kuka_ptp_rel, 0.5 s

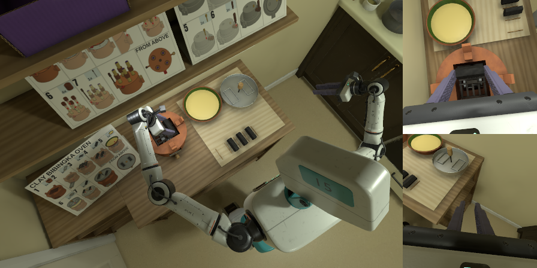R joints -14 54 55 112 -94 97 -26, 393 -493 194, 60 28 -74, 42 -91 -1, 26. L joints 87 34 -70 50 -82 95 -71, 611 248 170, 1 -38 -93, -100 -3 0, 74. Torso joints 384. Base. Camera 180 311 1229, 28 -16 -95, -51 -86 0

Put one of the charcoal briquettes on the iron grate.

L: PTP_REL {A1 -1.65, A2 0.32, A3 -0.16, A4 0.53, A5 -0.25, A6 -1.54, A7 -0.43}
L: GRIP(64.2)
